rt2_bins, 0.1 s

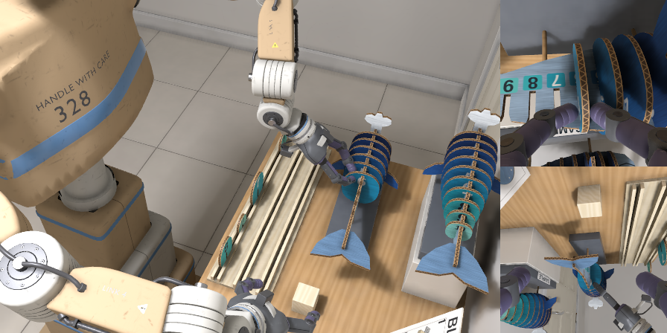R 543 -161 208, 11 74 -67, -99 15 0, 89, tips 0 -53 146, 0 53 146. L 547 214 148, 67 21 -71, -21 97 9, 9, tips 0 13 145, 0 -12 146. Base. Camera 678 -601 1007, -28 63 -73, 91 41 0

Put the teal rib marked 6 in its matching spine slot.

0 128 128 128 128 128 128 74 128 128 128 128 128 128 123 127 133 128 128 128 229 128 130 128 128 125 128 128 128 128
